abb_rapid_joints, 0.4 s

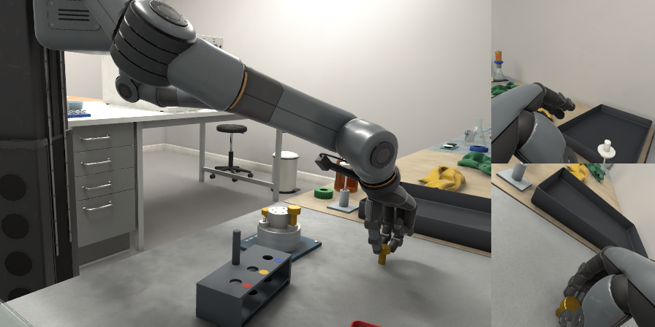R joints 32 46 -50 73 71 -35 -20, 629 -260 39, 0 -1 -100, 78 62 0, 15, tips 17 32 122, 25 63 124, 6 63 124, -13 40 64. L joints -12 34 -24 117 -1 -21 75, 541 152 216, 43 -64 -64, -90 -29 -32, 96, tips 17 13 122, 29 -106 123, 6 -107 125, -18 -107 121. Torso joints 773. Base. Camera 341 -972 337, 4 98 -21, 100 -3 4
T_ROB_R: MoveAbsJ [32.3,46.1,-50.0,72.9,70.9,-35.1,-19.8], vmax, fine, tool0;
T_ROB_R: g_MoveTo 15.1;
T_ROB_R: Set_thumb [17.4,31.6,122.4];
T_ROB_R: Set_index [25.0,63.1,124.1];
T_ROB_R: Set_middle [5.6,63.5,124.1];
T_ROB_R: Set_ring [-13.1,40.2,64.4];
T_ROB_L: MoveAbsJ [-11.5,33.7,-24.5,117.1,-1.5,-21.2,75.3], vmax, fine, tool0;
T_ROB_L: g_MoveTo 96.0;
T_ROB_L: Set_thumb [16.8,12.6,122.0];
T_ROB_L: Set_index [29.1,-106.0,123.5];
T_ROB_L: Set_middle [5.6,-106.9,124.6];
T_ROB_L: Set_ring [-18.0,-107.0,121.0];
Set_torso [772.8];
Set_base [0.0,0.0,0.0];

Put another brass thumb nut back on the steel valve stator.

T_ROB_R: MoveAbsJ [38.2,47.9,-46.2,69.6,91.3,-50.3,-50.7], vmax, fine, tool0;
T_ROB_R: g_MoveTo 0.1;
T_ROB_R: Set_thumb [18.4,48.8,116.4];
T_ROB_R: Set_index [24.0,53.0,120.9];
T_ROB_R: Set_middle [5.6,52.5,120.1];
T_ROB_R: Set_ring [-13.2,40.2,59.9];
Set_base [0.1,0.0,0.0];
